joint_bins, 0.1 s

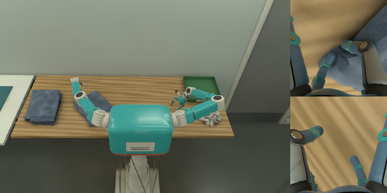R joints 63 87 -78 110 -61 54 -67, 396 -321 101, -1 49 -87, -1 -87 -49, 69, tips 0 -41 123, 92 0 112, 0 41 123, -91 0 113. L joints 62 48 -49 23 -104 81 -74, 557 553 19, -1 -1 -100, 53 -85 0, 20, tips 0 16 123, 90 0 114, 0 -18 123, -97 0 108. Torso joints 455. Base. Camera -1010 53 1643, 70 -5 -71, -3 -100 4

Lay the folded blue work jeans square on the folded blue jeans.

128 128 128 128 128 128 128 140 128 128 128 128 128 128 128 128 128 128 128 128 128 128 128 128 128 128 128 53 128 128 128 128 128 128 128 128 128 129 128 128 128 128 128 128
